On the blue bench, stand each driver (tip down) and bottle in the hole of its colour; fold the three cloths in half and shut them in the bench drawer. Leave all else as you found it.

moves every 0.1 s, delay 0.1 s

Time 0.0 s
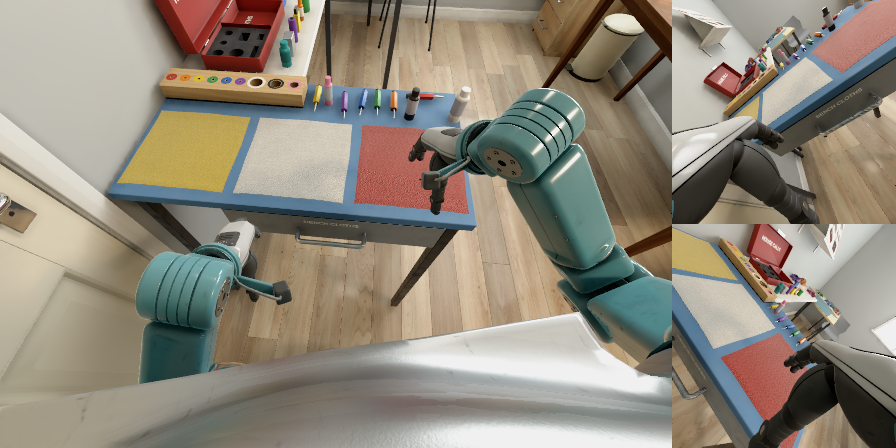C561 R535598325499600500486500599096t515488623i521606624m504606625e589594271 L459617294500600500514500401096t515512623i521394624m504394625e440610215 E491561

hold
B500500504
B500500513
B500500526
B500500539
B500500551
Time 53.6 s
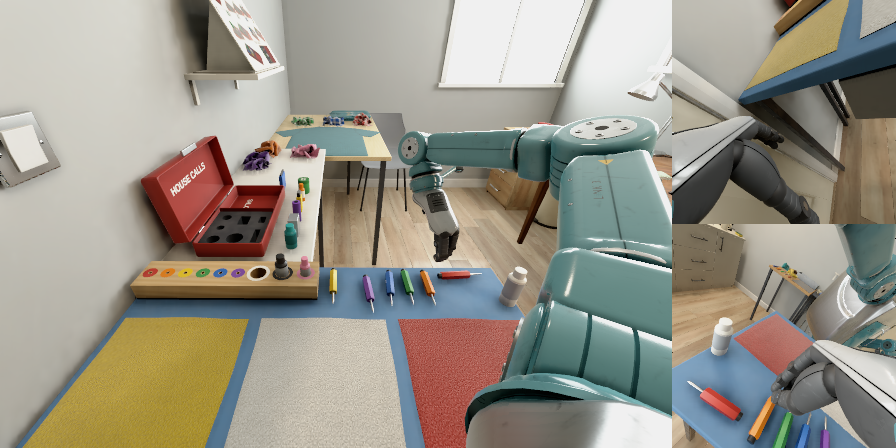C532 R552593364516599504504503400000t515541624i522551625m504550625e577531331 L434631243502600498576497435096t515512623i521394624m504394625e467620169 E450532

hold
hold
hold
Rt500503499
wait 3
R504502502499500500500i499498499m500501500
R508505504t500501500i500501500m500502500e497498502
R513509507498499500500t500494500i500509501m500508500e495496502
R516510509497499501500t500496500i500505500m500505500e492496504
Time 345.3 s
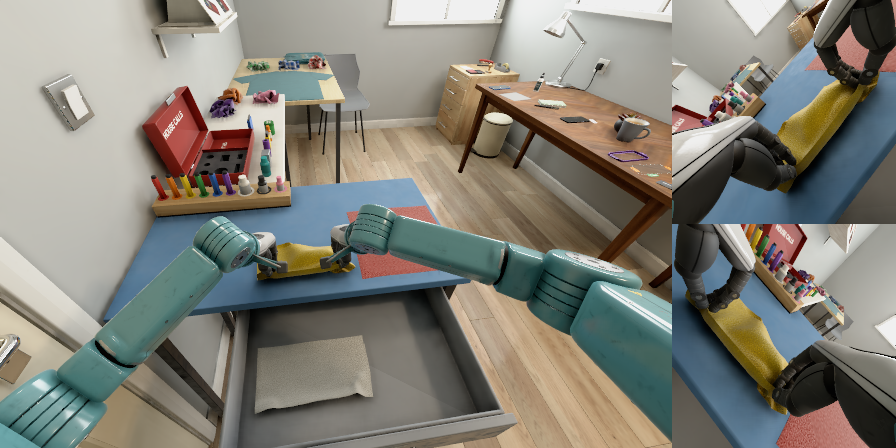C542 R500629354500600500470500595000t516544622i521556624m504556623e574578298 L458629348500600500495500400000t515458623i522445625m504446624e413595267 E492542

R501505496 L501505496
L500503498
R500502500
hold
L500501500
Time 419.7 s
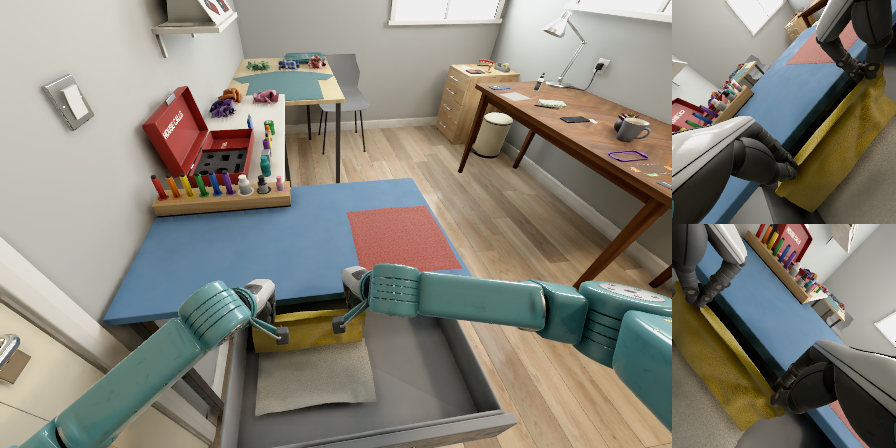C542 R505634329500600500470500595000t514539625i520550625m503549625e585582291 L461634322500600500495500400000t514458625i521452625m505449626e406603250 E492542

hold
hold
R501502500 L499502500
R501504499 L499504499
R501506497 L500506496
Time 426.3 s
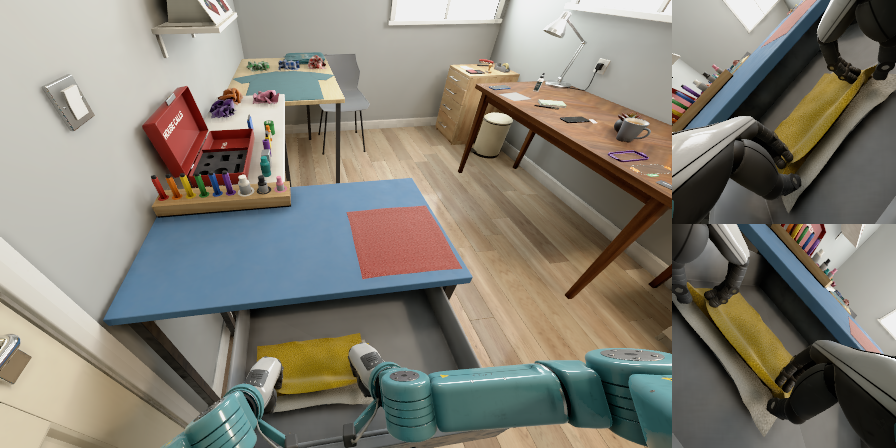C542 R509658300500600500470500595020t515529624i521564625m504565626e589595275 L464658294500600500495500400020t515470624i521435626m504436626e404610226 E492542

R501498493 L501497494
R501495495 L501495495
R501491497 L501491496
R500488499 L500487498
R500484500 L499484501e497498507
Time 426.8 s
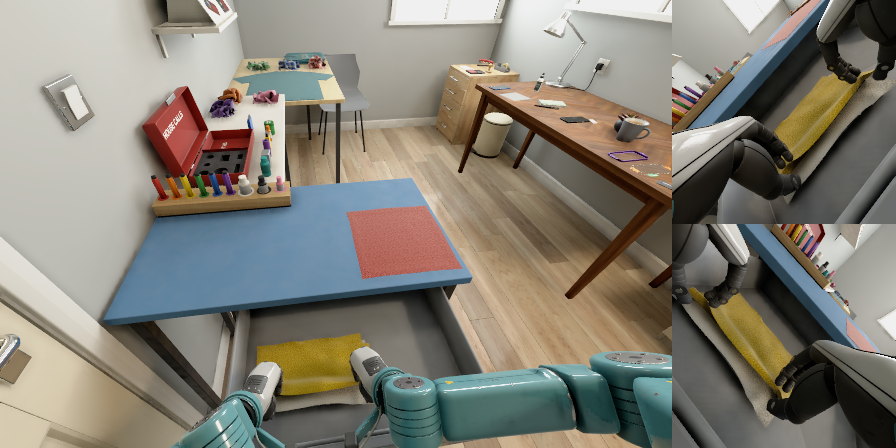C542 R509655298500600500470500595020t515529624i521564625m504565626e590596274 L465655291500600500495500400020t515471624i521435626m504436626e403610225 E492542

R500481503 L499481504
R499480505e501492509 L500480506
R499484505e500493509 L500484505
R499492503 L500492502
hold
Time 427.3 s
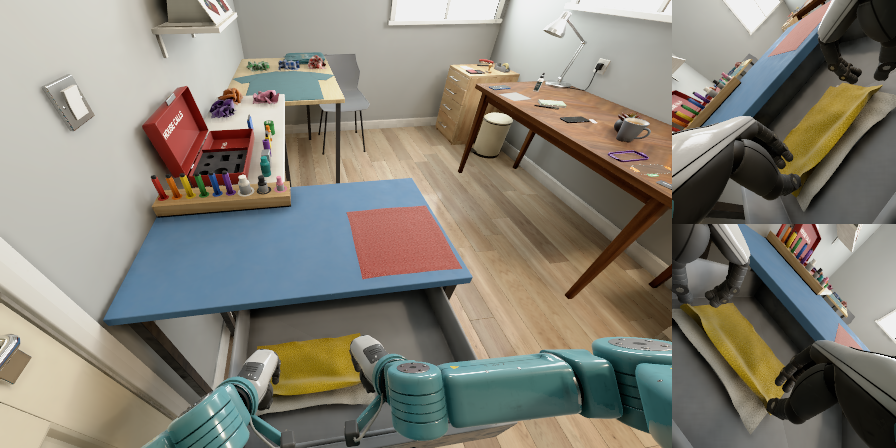C542 R509646299500600500470500595020t515529624i521564625m504565626e590593278 L464646293500600500495500400020t515471624i521435626m504436626e402609228 E492542

hold
hold
R501493504t500499500i500501500m500501500 L500493505t500501500i500499500m500499500
R502485510t500497500i500503500m500502500 L500485510t500502500i500498500m500498500
R503477517 L500476516t500503500m500497500
R503471521m500502500 L501471520t500502500
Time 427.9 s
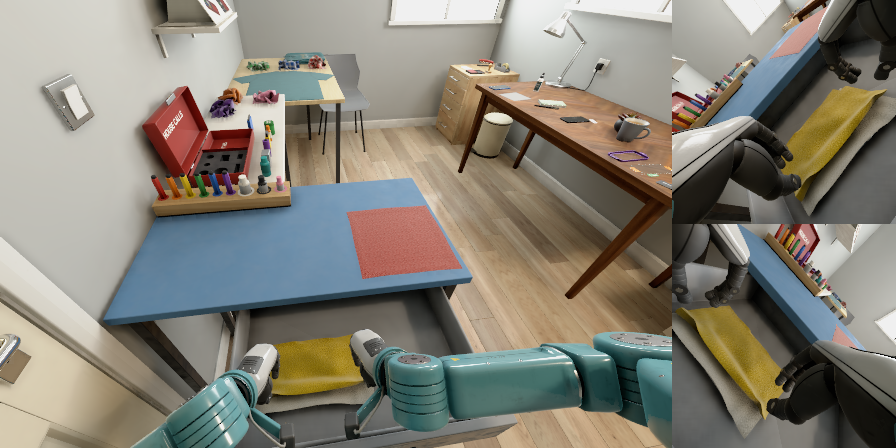C542 R509643301500600500470500595022t515528624i521565625m504566626e591591279 L465643295500600500495500400021t515471624i521435626m504435626e403609231 E492542

R503469523t500497500i500503500m500503500 L501468523t500503500i500497500m500497500
R503470525t500498500 L501469526t500502500i500498500m500498500
R502474530t500495500i500505500m500505500e502480515 L500474531t500505500i500495500m500495500
R502478536t500498500i500502500m500502500 L499479535t500502500i500498500m500499500
R502482540t500493500i500506500m500506500 L499482540t500506500i500494500m500494500
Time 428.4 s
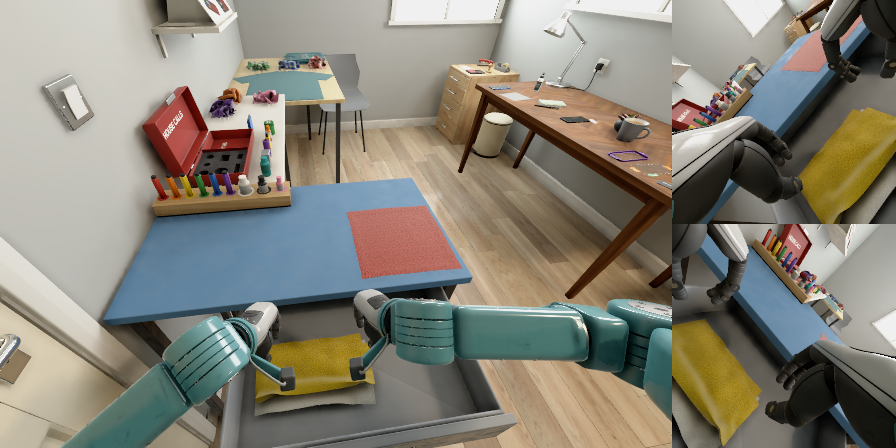C542 R511628314500600500470500595030t515524624i521570625m504570626e592583286 L465628308500600500495500400029t515475624i521431626m504431626e408607245 E492542

R501485542t500498500i500502500m500502500 L499485542t500502500i500499500m500499500e509487532
R501486543t500493500i500507500m500506500 L499486544t500507500i500494500m500494500e508485532
R501486544t500498500i500502500m500501500 L499486544t500501500i500499500m500499500
R500488544t500493500i500506500m500506500 L499489544t500506500i500494500m500494500
R500492544t500498500i500501500m500502500 L499492544t500501500i500499500m500499500
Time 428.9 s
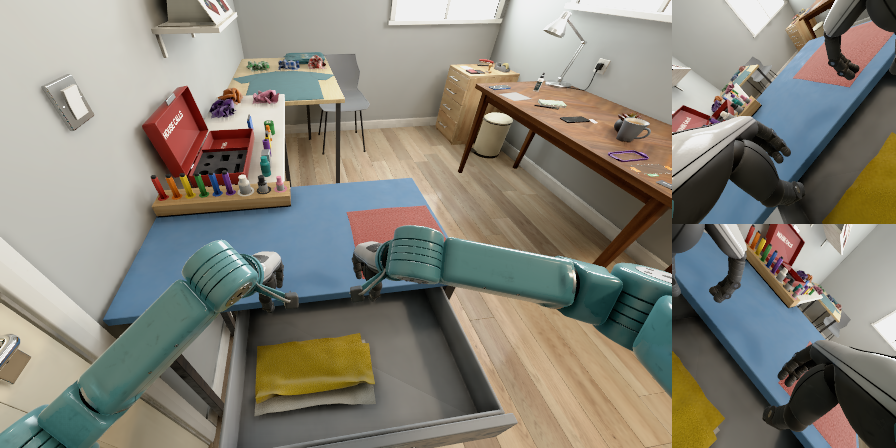C542 R512620336500600499470501595044t515518624i521577625m504576626e590575292 L465620330500600499495499400042t515482624i521425626m504425626e413600261 E492542

R499496545t501493500i500506500m500507500e487491512 L498496544t500507500i500494500m500494500
R498499545t501499500i500501500m500502500e484491512 L498499545t501501500i500499500m500499500
R498501545t500494500i500506500m500506500 L498501546t501506500i500494500m500494500
R498502545t500498500i500502500m500501500 L498502546t500501500i500499500m500499500
R498503546t500495500i500505500m500505500 L498503545t500507500i500493500m500493500
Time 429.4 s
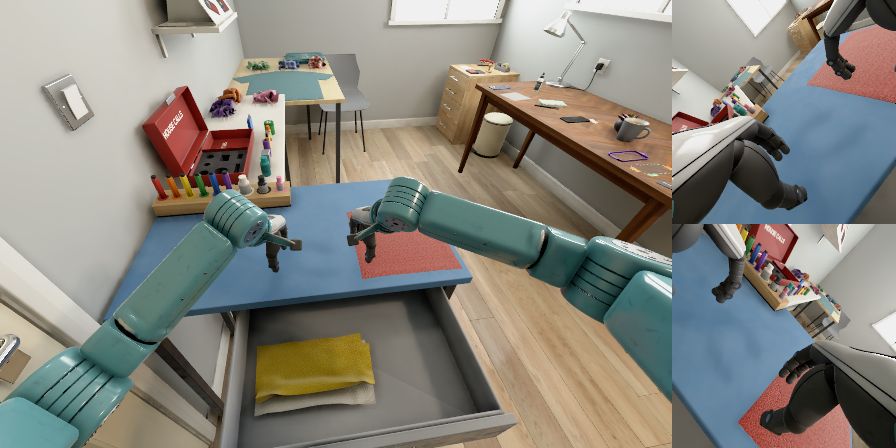C542 R511618360500600499470501595054t515512624i521581625m504582626e581571299 L464618354500600499495499400051t515486624i521420626m504420626e421590274 E492542

R498503544t500498500i500502500m500502500 L498503544t500502500i500498500m500498500
R498501536t500496500i500504500m500504500 L498502536t500505500i500495500m500495500
R499501526 L499501526
R499501514 L499501514
hold
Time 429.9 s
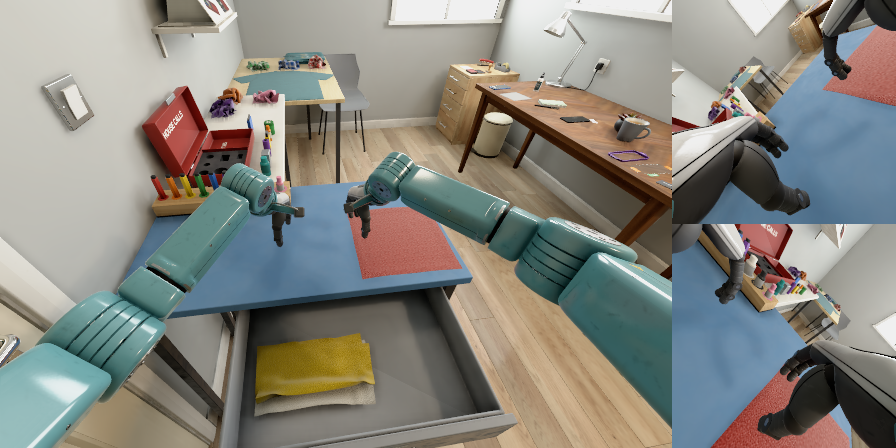C542 R510619380500600499470501595065t515507625i521587625m504587626e568568304 L463619374500600499495499400063t515492625i521414626m504414626e431578284 E492542

R500500500 L500500501
hold
hold
hold
B500499500
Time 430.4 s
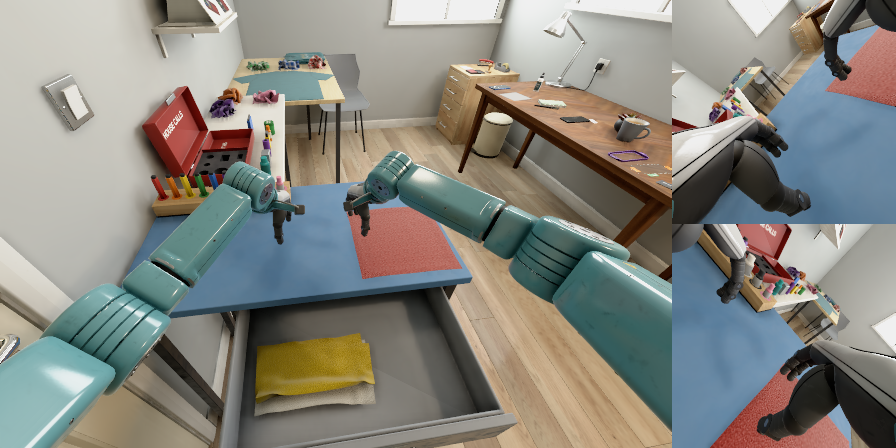C542 R510619381500600500470500595066t515506625i521587625m504588626e567568304 L463619375500600500495500400065t515493625i521413626m504413626e432577285 E492542

B500493500
B500480500
B500465500
B500453499
B500445499
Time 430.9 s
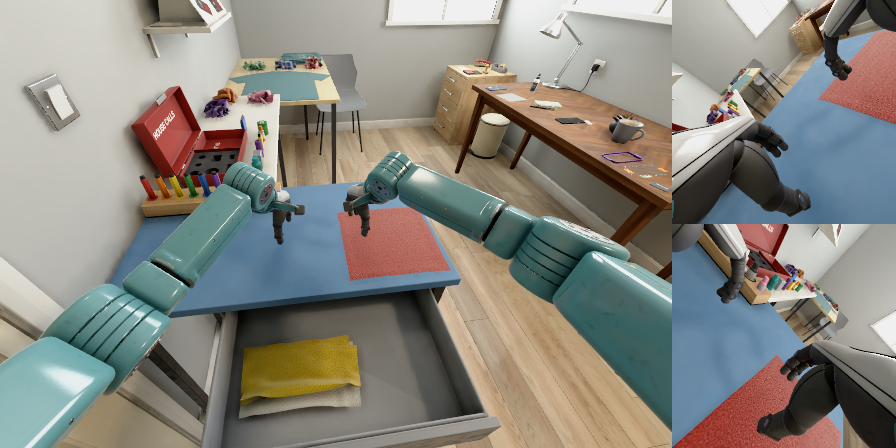C542 R510619381500600500470500595066t515506625i521587625m504588626e565568304 L463619375500600500495500400065t515493625i521413626m504413626e430577285 E492542

B501441499
B501440499
B500443499
B500450500
B500460500
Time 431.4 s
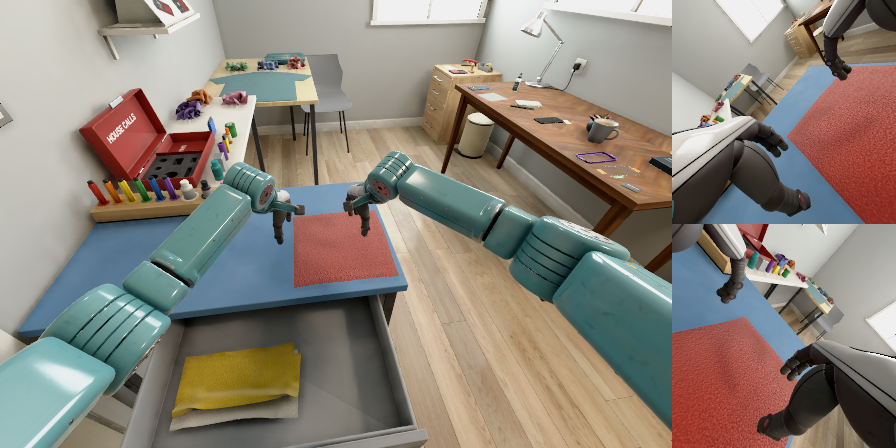C542 R510619381500600500470500595066t515506625i521587625m504588626e563568304 L463619375500600500495500400065t515493625i521413626m504413626e429577284 E492542

B500473500
B500487500
hold
hold
hold
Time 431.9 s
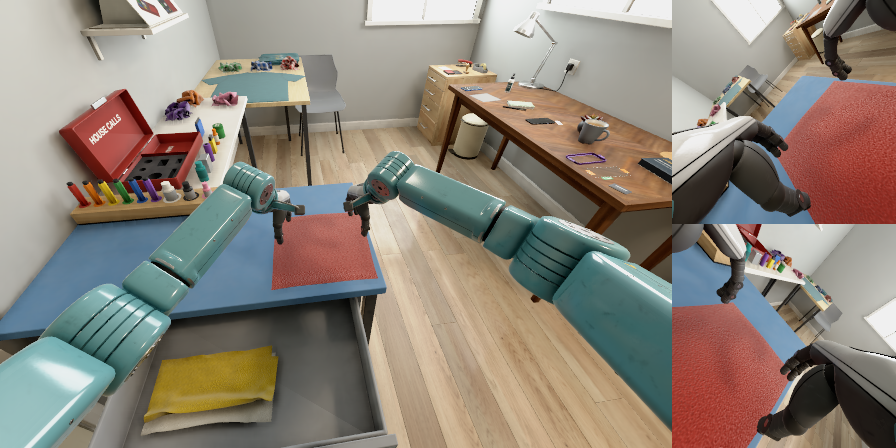C542 R510619381500600500470500595066t515506625i521587625m504588626e567568304 L463619375500600500496500400065t515493625i521413626m504413626e432577285 E492542

hold
hold
hold
R499510500 L500510501
R500521501 L501521501
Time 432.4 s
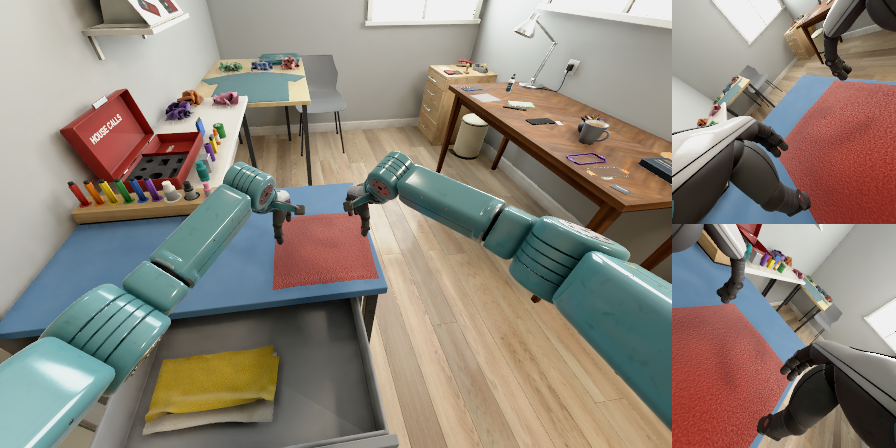C542 R510619381500600500470500595066t515506625i521587625m504588626e567568304 L463619375500600500496500400065t515493625i521413626m504413626e432577285 E492542

R500527501500499500500 L501527501
R500524501 L501525501
R499518500 L501519500e502499500
R500512500 L501512500e499498501
R500507500 L499506501e498498501
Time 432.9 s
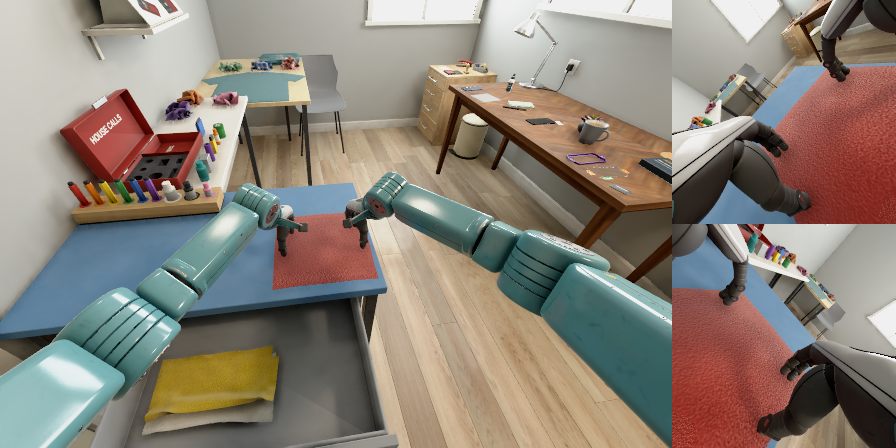C542 R510631382500600500469500595066t515506625i521587625m504588626e564573303 L464631376500600500495500400065t515493625i521413626m504413626e435578284 E492542

R500505500 L500505500e499499501
R500504500 L500503500e498498501
L500503500e499498501
Lm501499500e499499501
R500503500 L499503500
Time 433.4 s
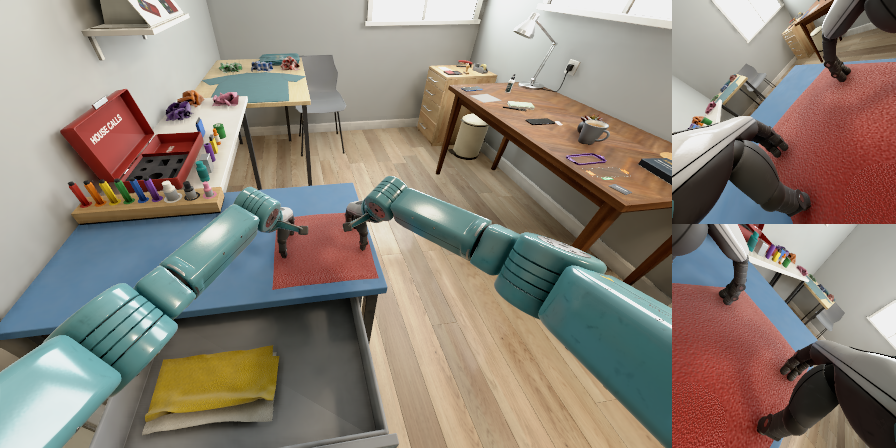C542 R510632382500600501469499595066t515506624i521587625m504587625e563573303 L464632376500600501496501400065t515493625i521413626m504413625e434577285 E492542

Lm501499500
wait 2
Rt500502500i500499500m500499500 L500503500i500498500m500501500
Rt500507500i500496500m500498500 Lt500494500i500502500m500502500
Rt501512500i500493500m500496500 Lt500488500i500506500m500504500
Rt501513500i500493500m500495500 Lt501484499i500508499m500505499
Rt501517498i500491499m500492499 Lt501481498i499511499m500508499
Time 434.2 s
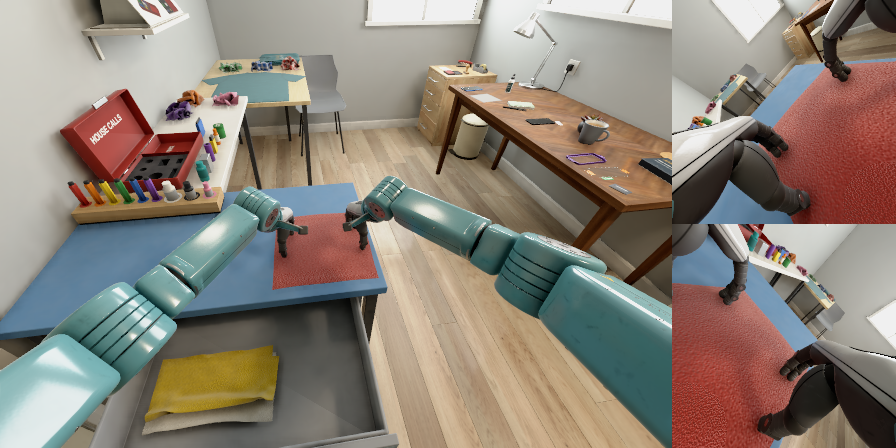C542 R510632382500600500469500595059t515510625i521582625m504586625e563573303 L464632376500600500496500400059t515489625i521415626m504415625e434577285 E492542

Rt501514498i500493499m500493499 Lt501484498i499510499m500508499
Rt500509499m500494500 Lt500491499m500507500
Rt500503500i500498500 Lt500498500i500505500m500503501
Rt500497501i500502501m500499501 Lt499506501i500501500m500499501
Rt500492501i500505501m500501500 Lt499512501i501497500m500495501
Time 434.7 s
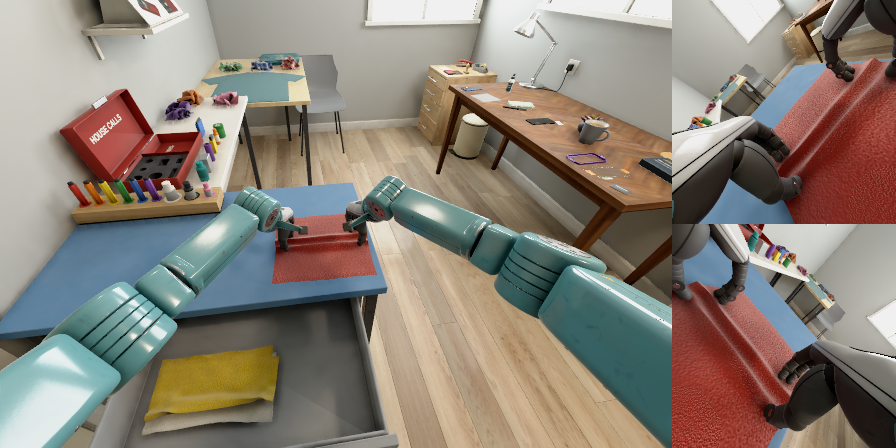C542 R510632382500600500469500595041t515522624i521575625m504580625e563573303 L464632376500600501495501400035t516474623i521423625m504425624e434577285 E492542

Rt500491500i500506500m500502500 Lt499513501i501496500m500494500
Rt500490500i500504500 Lt500512500
Rt499491500i500503500 Lt500510500i500497500m500495500
Rt499492500 Lt500509501m500496501
Ri500502500 Li500497501
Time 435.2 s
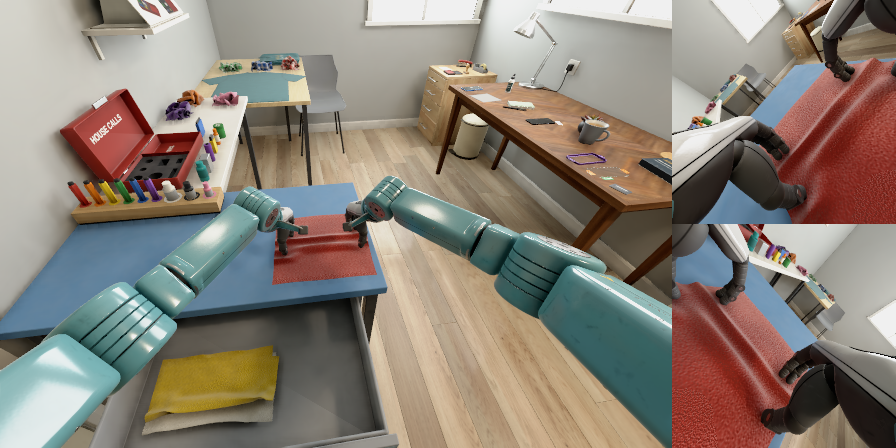C542 R510632382500600500469500595051t515514624i521580625m504581625e563573303 L464632376500600500495500400052t515487624i521420625m504419625e434577285 E492542

Rt500503500i500499500m500500501 Lt500497500i500501500m500499500
Rt501509500i500496500m500498500 Lt501492500i500505500m500502500
Rt501513500i500493500m500497500 Lt501486498i500509499m500504499
Lt501482498i500511499m500506500
Rt501513498i500493499m500495499 Lt501481497i499511498m500506499
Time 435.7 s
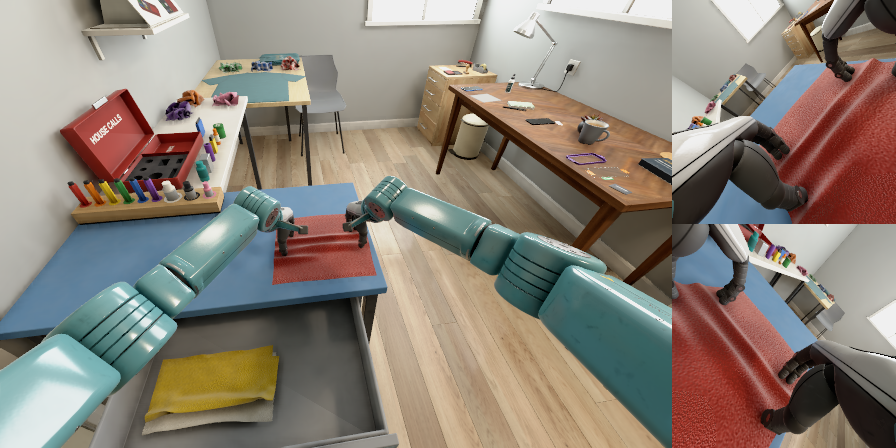C542 R510632382500600500469500595048t515516624i521577625m504580625e563573303 L464632376500600500495500400049t515485624i521422625m504419625e434577285 E492542

Rt500510498m500495499 Lt500490499i499508499m500505500
Rt500507499i500497500m500496500 Lt500497500i500504500m500505500
Rt500501500 Lt500503501i500500501m500503500
Rt500498501 Lt499509501i500495501m500501500
Rm500498500 Lt499512502i500493501m500499501
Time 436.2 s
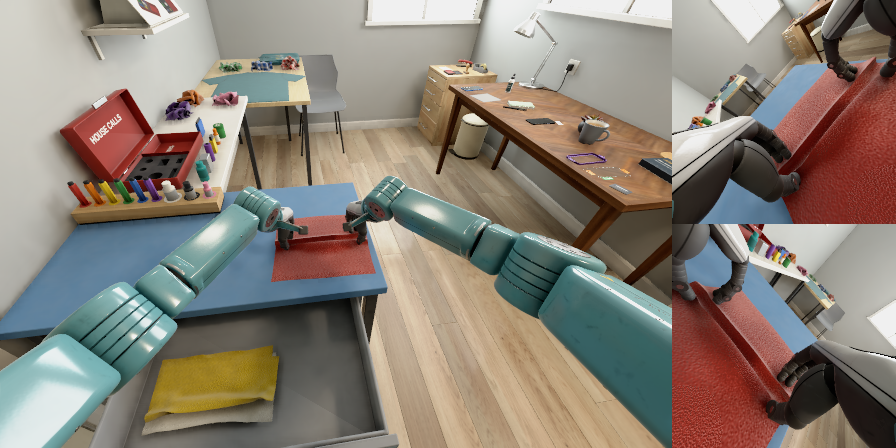C542 R510632382500600501469499595032t516526623i521572625m504575625e563573303 L464632376500600500495501400026t516470623i521432624m504425625e434577285 E492542

Rt500498501 Lt499510501i500493501
Rt500498501 Lt500507501i501493501m500499501
Lt500506500i501494500
Lm500498500
Lt500504500i500496500
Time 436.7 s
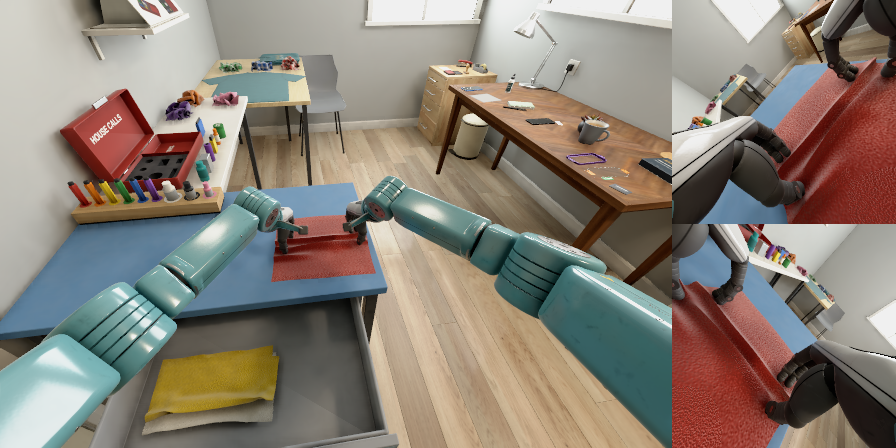C542 R510632382500600501469499595032t516525624i521572625m504573625e563573303 L464632376500600501495501400041t515481624i521425625m504425625e434577285 E492542

hold
Lt500503501
hold
Li500499501m500498501
hold
Li500501501
R501501499 L499501499t500499500i500501500m499500500
R501498499t500497500i500499500m500499500 L499498499t500493499i500505499m500502499
R500495500m500498500 L499496500t501486498i500509498m500505499
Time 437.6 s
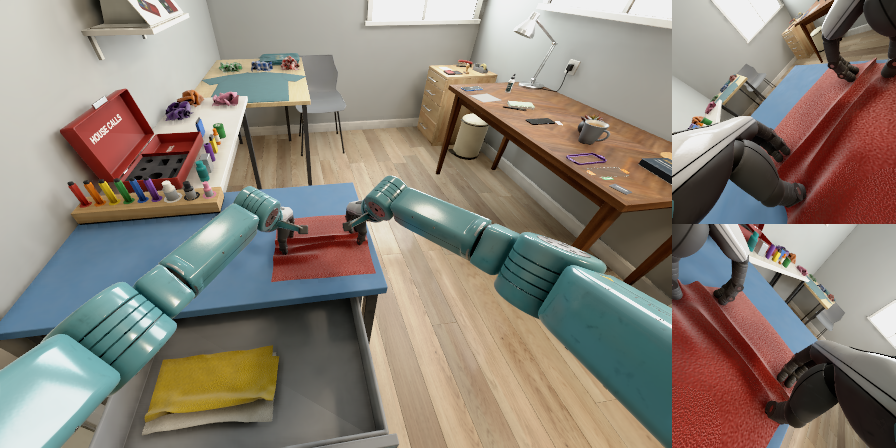C542 R510632382500600500469500595032t516525624i521572625m504573625e563573303 L464632376500600500495500400045t515483625i521422626m504423626e433577285 E492542

R500493501 L500493501t501481496i499512498m500507499
R500494501t500502500i500497500m500496500 L501494501t501482496i499511498m500507499
R500497502t500506499i500496499m500499500 L500497501t499505502i500499501m500500501
Rt500501500i500499500m500499500 L500499502t499508503i501499502m500503501
R499500502 Lt500506502i501498501m500500501
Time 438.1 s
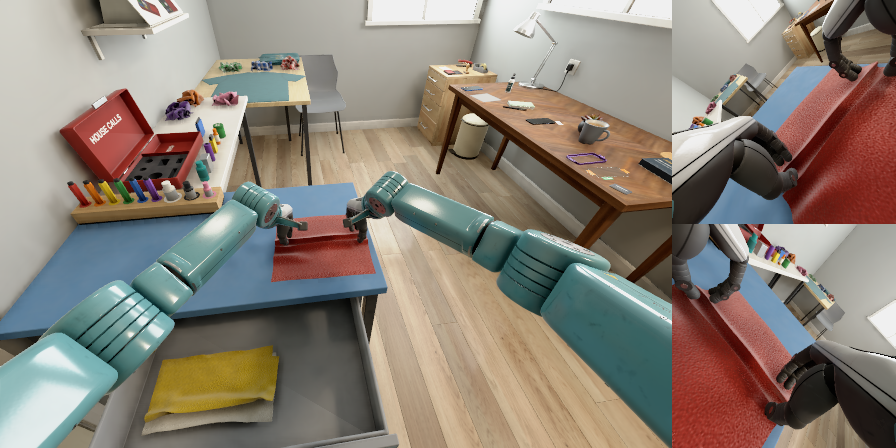C542 R510630382500600500470500595029t515525624i521569625m504570625e563572303 L464630376500600500496500400016t516464622i520435624m504431624e433576285 E492542

R499501501t500503500i500498500m500498500 L500501501t501493498i500505499m500504499
R500503501t500500501i500499500m500499500 L500504501t500499500i500503500m500504500
R500505500t500503500i500496500m500496500 L500505501t500499500i500501500m500501500
R500505500t500503500m500496500 L500504500t500495499i500504499m500502499
R500504500t500504500i500496500m500496500 L500503500t500503501i500499500m501500500
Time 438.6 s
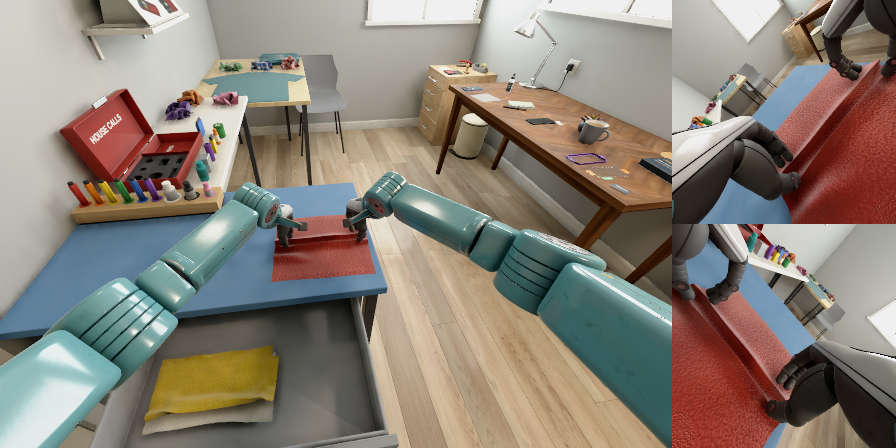C542 R510631383500600500469500595026t515526624i521567625m504568625e562572303 L464631377500600500495500400019t516469624i521436625m504434625e434576286 E492542

Rt500501500i500499500m500501500 Lt500498500i500502500m500502500
Rt500507498i500496499m500498499 L500501500t500494498i500505499m500503499
Rt501514496i500491498m500496499 Lt501489497i499508498m500505499
Rt501516495i500490497m500494498 Lt501492497
Rt501511497m500496499 Lt500498500i500502500m500502500
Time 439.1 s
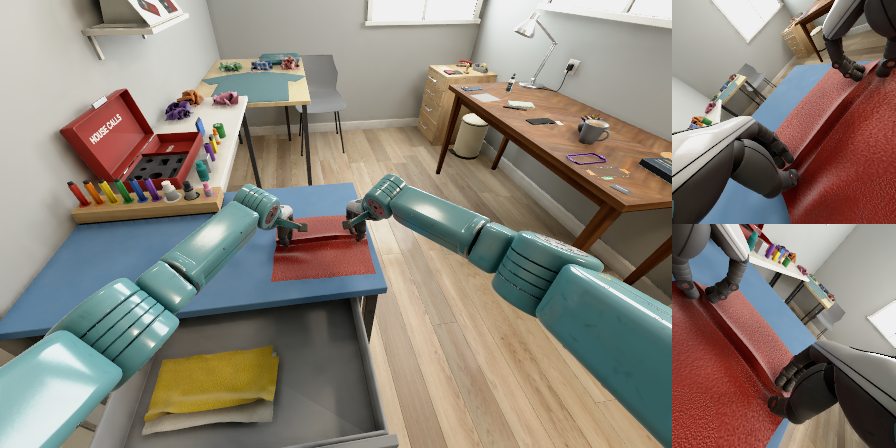C542 R510632383500600500469500595012t516535623i521561624m504564624e562573303 L463632377500600500495500400008t516462622i521441624m504437624e434576286 E492542

Rt500503500i500498500 Lt499511503i501493502m500498501
Rt499498502i500501501m500499501 Li501493502
Rt499496502i500502501m500500501 Lm500498501
Rt499496502m500499501 Lt499505501
Rt500496501i500502501
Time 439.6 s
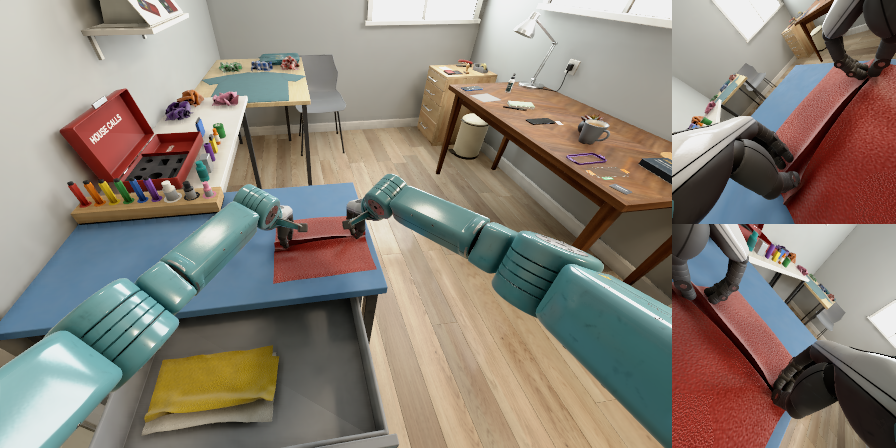C542 R510632383500600500469500595002t516541622i521556623m504560624e562573303 L463632377500600500496500400016t515468624i521437625m504437625e434576286 E492542

Rt500496501
Ri500501501 Lt500502501
Rt500497501
hold
Ri500501500m500501500
hold
Lt500496499i500502500m500502500
Rt500499500 Lt500495499i500501500m500501500
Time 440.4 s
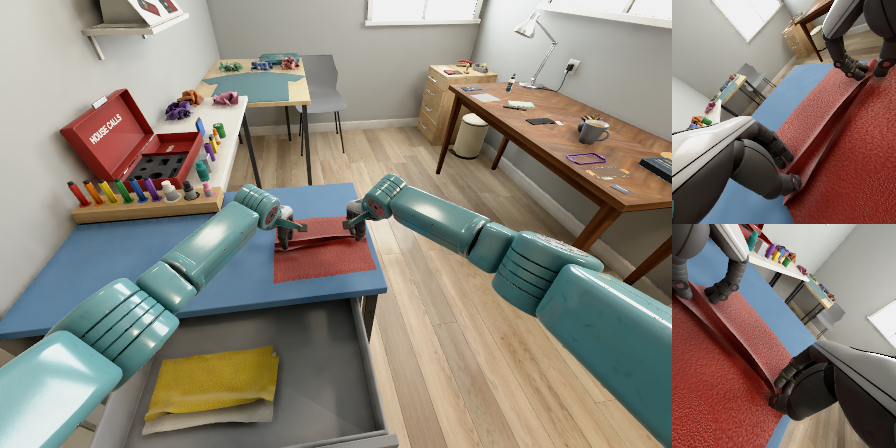C542 R510632383500600500469500595010t516535624i521559625m504561625e562573303 L463632377500600500496500400019t515471625i521437625m504437625e434576286 E492542

R500501500t500501501i500499501m500499501 Lt501490498i499504499m500502500
Rt500503501i500497501m500496501 Lt500495500i500504500m500504500
Rt500504500i500496500
Rt500506500i500494500m500495500 Lt500498501i500503501m500505500
Rt500506500i500494500m500494500 Lt500497500i500504500m500505500
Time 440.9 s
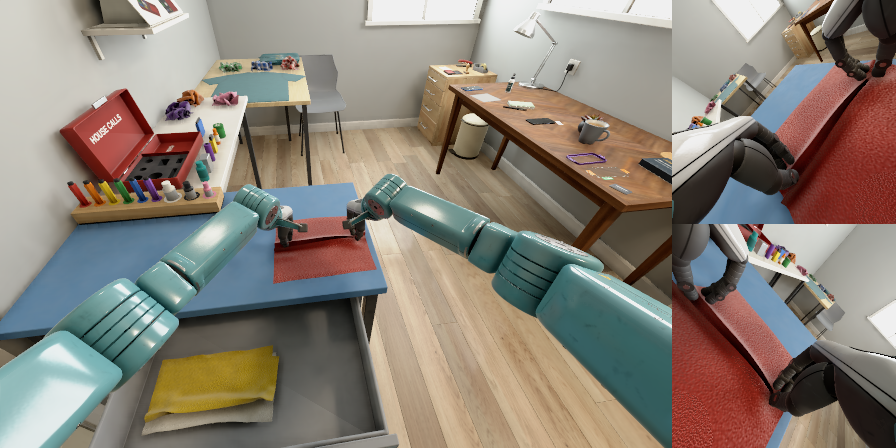C542 R510632383500600500469500595005t516538625i521556626m504558626e562573303 L463632377500600500496500400007t515464624i521441625m504442625e435576286 E492542

Ri500494500m500494500 Lt500496500i500505500m500505500
Rt500506499i500493498m500493499 Lt500495500i500506500m500505500
Rt500506499m500498499 Li500505500m500505500
Rt500505498m500497498 Lt500494500i500507499m500505500
Rt501512495i499491496m500495497 Lt500492499i500507498m500506499
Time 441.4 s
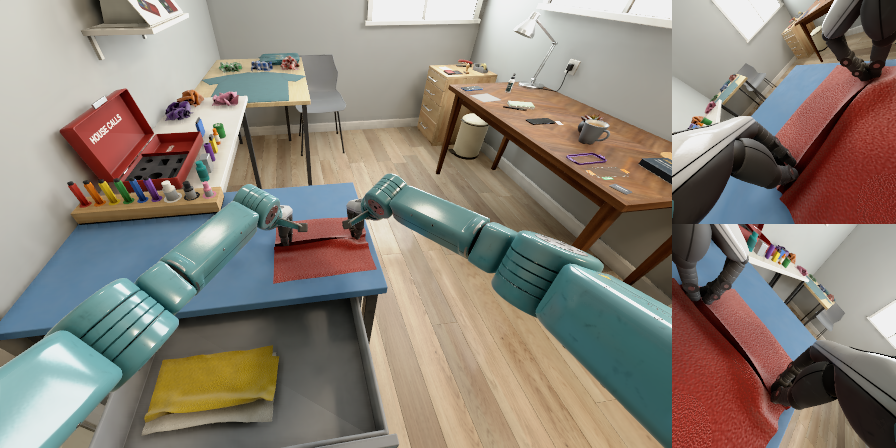C542 R510632383500600500469500595000t515542625i522551626m504553626e562573303 L463632377500600500495500400000t515461625i521446626m504448626e434576286 E492542

Rt502519492i498486495m500493497 Lt500492497m500503498
Rt503520491i498485494m500493497 Lt501484494i498511496m500506497
Lt502476491i498516494m501508496
Lt502475490i498516493m501509496
Rt503517493m501495498
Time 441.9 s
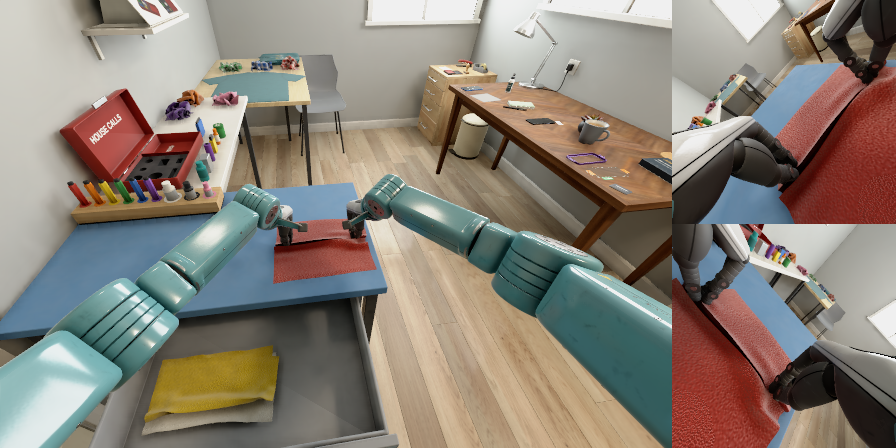C542 R510632383500600500469500595000t514546623i525547625m504550624e562573303 L463632377500600500496500400000t517460625i524451625m504450626e435576286 E492542

Ri495490495 L500501500t501479491
Li494508496
hold
Rt503517493i495489495 Lt502480492i496511495
Li500515494
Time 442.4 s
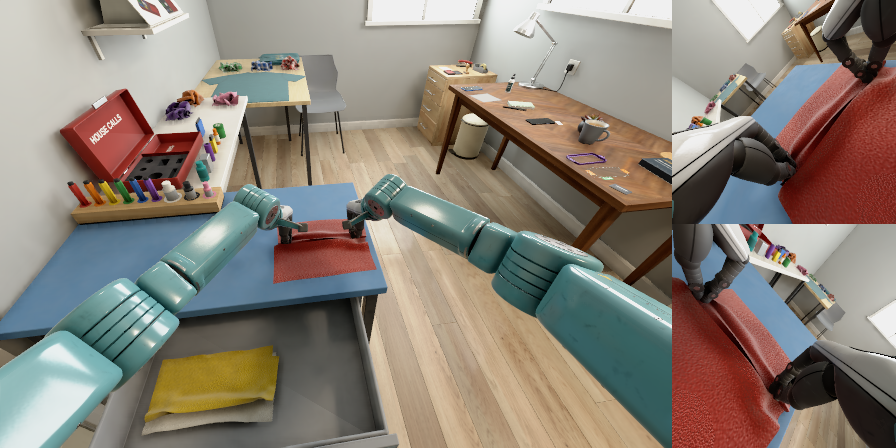C542 R510632383500600500469500595000t514546623i524547625m504550624e562573303 L464632377500600500495500400000t514456624i519449626m504451625e435576286 E492542

hold
Ri502485494 Li495511495
Li497512494
hold
R500499500 L500500500
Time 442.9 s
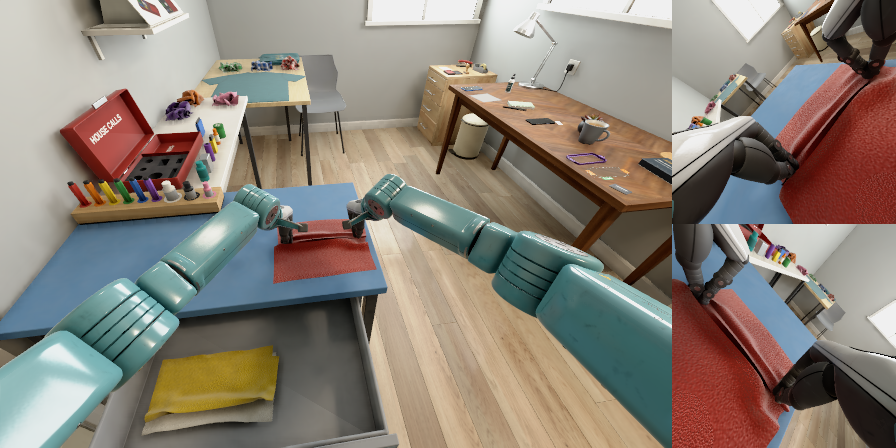C542 R510632383500600500469500595000t510545624i517549625m504551625e562573303 L464632377500600500495500400000t515455624i524454624m504450626e435576286 E492542

R500498500 L500498500
R500495501 L500496500
R500493501 L500493500
R500491500 L500491500
R500491500m501493496 L500490501
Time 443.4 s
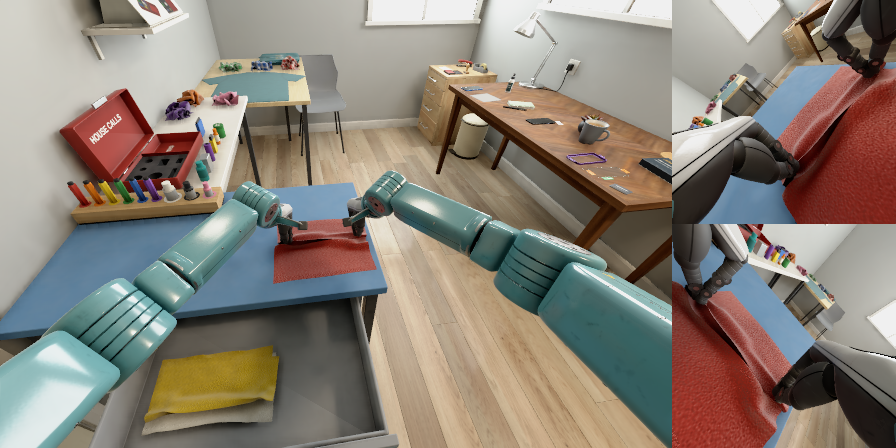C542 R510630383500600500470500595000t510545624i518548625m504551626e563572303 L464630377500600500496500400000t515455624i524455624m504450626e434576286 E492542

R500490500 L500491501
R500491500 L500491500
R500494500 L500494500
Rt506505498i503498499m500497498
L500500500
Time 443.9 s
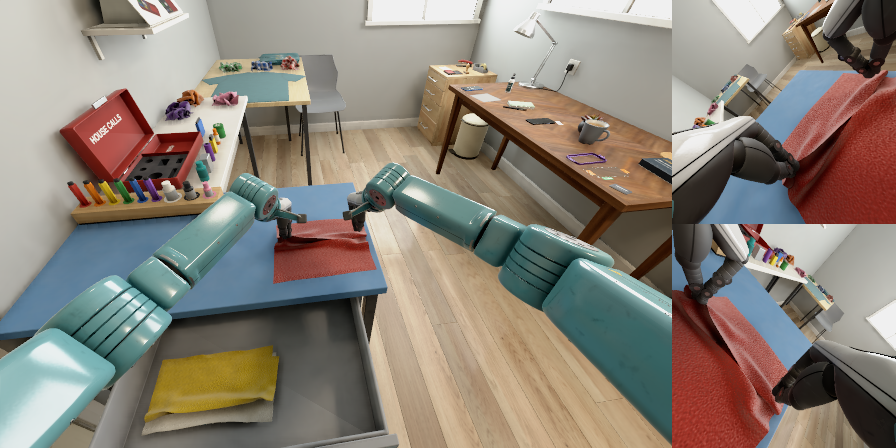C542 R510626383500600500469500595000t510545624i518548625m504552626e564571304 L463626377500600500496500400000t515455624i524455624m504450626e432575286 E492542

Rt505504499i502498499m500498499
Rt503501500i501501500m500499500
Rt502499500i501502501m500500501
Ri501503501
Rt502499500
Rt501499500
hold
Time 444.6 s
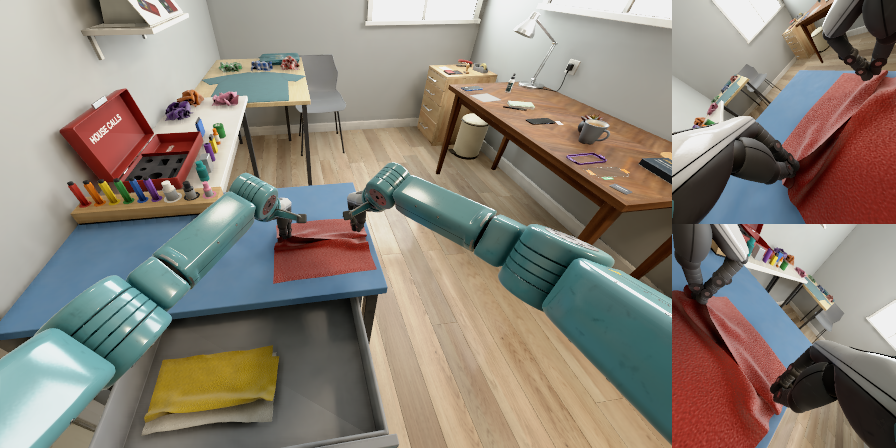C542 R510626383500600500469500595000t512543623i522549625m503551626e564571304 L463626377500600500496500400000t515455624i524455624m504450626e432575286 E492542

Ri501502500m500500499
hold
Rt501501499
hold
Rm500499500
Ri501504501 Lt502481492i496508496m500507496
R500501500t501497500i502509502m500503500 L500501499t502490496i497503499m500502498
Rt501494500i501508501m500504500 Lt501498499i497498500m500500499
R500502499t500487501i502514502m500509500 L500502499t500509500i498491501m500492500
Rt500494501i501510501m501504500 Lt500505500i499496500m500497500
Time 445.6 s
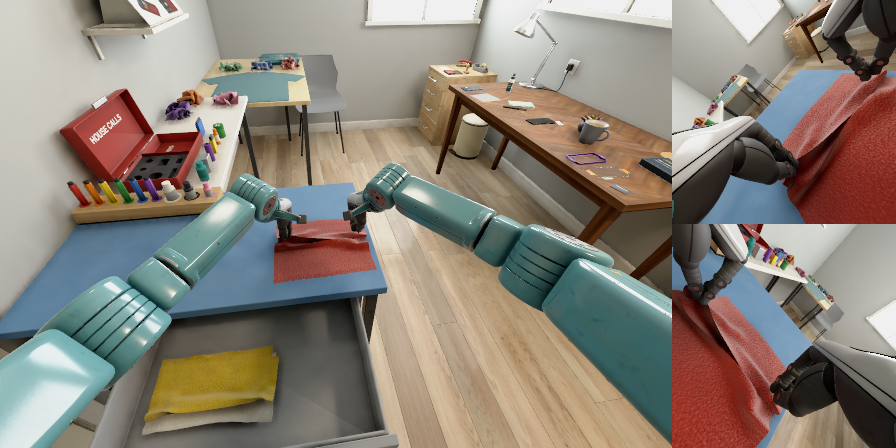C542 R510626383500600500469500595000t513539623i523551626m503554625e564571303 L463626377500600500496500400000t515456624i523450625m504449625e432575286 E492542

R500502499t501492501i500510500m501507500 L500501499t501510500i499496499m500493500
Rt501498500i499505498m500503500 L500501499t502502500i500494501m500499500
R500501499t501493500i499506497m500507500 L500502499t501506500i500490500m500494500
R500501499t501499500i499504499m500502500 L501502499t500501500i500493500m500498500
R501502499t501494500i499508500m500506500 L501501498t500507500i500491499m500493500
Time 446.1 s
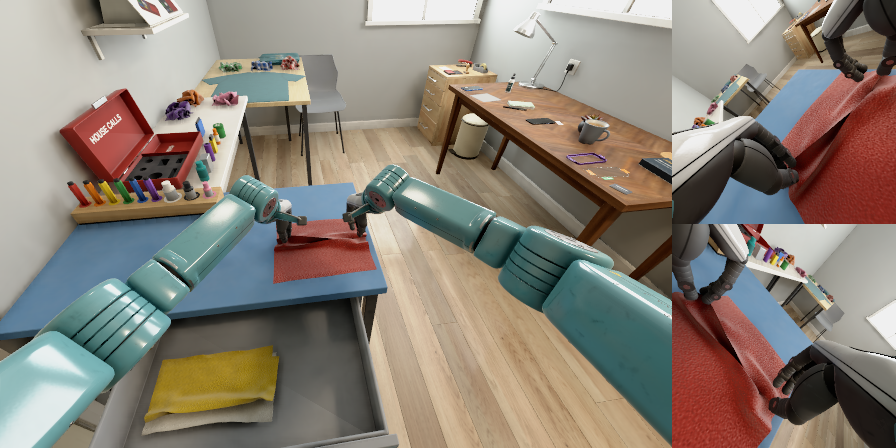C542 R510626382500600500469500595016t513531624i522560625m504562625e564571303 L463627376500600500496500400006t515464624i521444626m504442625e432576286 E492542

R501502499t501497501 L500501498t500502500i500497500m500498500
Rt501492501i499509500m500509500 L500502499t500507500i500493500m500493500
R500501499t501497501i500503500m500503500 L500502499t500503500i500497500m500497500
R500501499t501493500i500507500m500507500 Lt500508500i500492500m500493500
R500501499t500498500i500502500m500502500 L500501499t500503500i500497500m500498500
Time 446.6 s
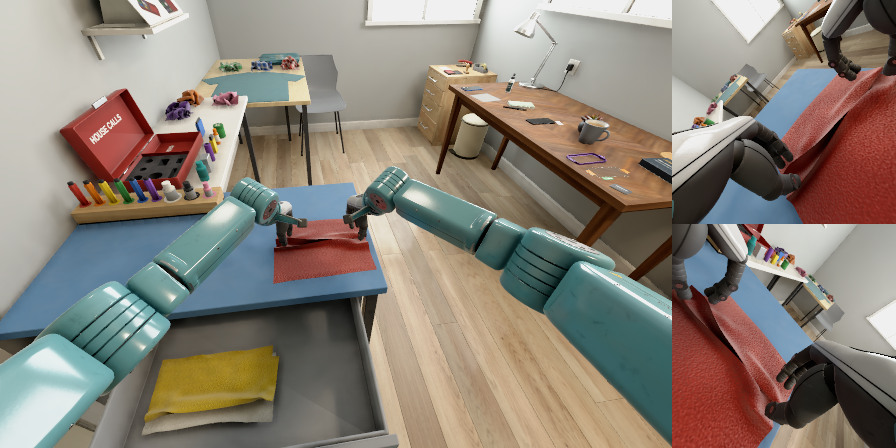C542 R510627382500600500469500595033t515523625i521571625m504571625e565572303 L464627375500600500495500400021t515471624i521435625m504434625e432577285 E492542

R500501499t500493500i500507500m500507500 L500501499t500507500i500493500m500493500
R500502499t500498500i500502500m500502500 L500502499t500503500i500498500m500498500
Rt500493500i500507500m500507500 L500501499t500507500i500493500m500493500
R499502499t500493500i500507500m500507500 L500502499t500511500i500489500m500489500
R499505500t500493500 L500505499t500511500i500489500m500489500
